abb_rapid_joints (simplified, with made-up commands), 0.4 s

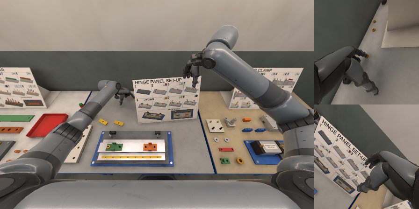R joints 44 58 -30 121 61 -91 43, 558 -171 317, -14 -2 -99, 96 23 -14, 69, tips 17 3 125, 28 90 125, 6 88 125, -16 88 121. L joints 36 33 -30 65 59 -56 -27, 674 244 23, -5 4 -100, -76 65 6, 72, tips 17 13 122, 29 -108 123, 6 -43 74, -13 -40 67. Torso joints 767. Base. Head 0 52. Camera 125 0 665, 61 0 -79, 0 -100 0
T_ROB_R: MoveAbsJ [44.1,58.3,-29.6,121.3,60.8,-91.0,43.2], v10, fine, tool0;
T_ROB_R: g_MoveTo 69.2;
T_ROB_R: Set_thumb [17.2,3.2,124.6];
T_ROB_R: Set_index [27.5,90.0,124.8];
T_ROB_R: Set_middle [5.6,87.9,124.6];
T_ROB_R: Set_ring [-16.3,87.9,121.1];
T_ROB_L: MoveAbsJ [35.9,32.9,-29.6,65.3,59.4,-56.1,-26.8], v10, fine, tool0;
T_ROB_L: g_MoveTo 72.3;
T_ROB_L: Set_thumb [16.6,13.0,121.8];
T_ROB_L: Set_index [29.3,-108.2,122.6];
T_ROB_L: Set_middle [5.6,-43.4,74.4];
T_ROB_L: Set_ring [-13.1,-40.4,66.6];
Set_torso [767.3];
Set_base [0.0,0.0,0.0];
Set_head [0.0,52.1];

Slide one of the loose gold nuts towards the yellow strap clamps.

T_ROB_R: MoveAbsJ [61.2,41.6,-41.4,98.0,59.3,-93.2,43.4], v300, fine, tool0;
T_ROB_R: g_MoveTo 45.0;
T_ROB_R: Set_thumb [17.3,16.7,123.8];
T_ROB_R: Set_index [26.7,76.7,124.9];
T_ROB_R: Set_middle [5.6,75.5,124.6];
T_ROB_R: Set_ring [-15.6,75.4,121.1];
T_ROB_L: MoveAbsJ [28.4,38.4,-26.9,74.5,60.5,-57.8,-26.6], v150, fine, tool0;
T_ROB_L: g_MoveTo 69.4;
T_ROB_L: Set_thumb [16.9,12.5,122.3];
T_ROB_L: Set_index [28.3,-101.9,124.7];
T_ROB_L: Set_middle [5.6,-43.4,74.5];
T_ROB_L: Set_ring [-13.3,-40.1,66.1];
Set_base [-0.1,0.0,0.0];
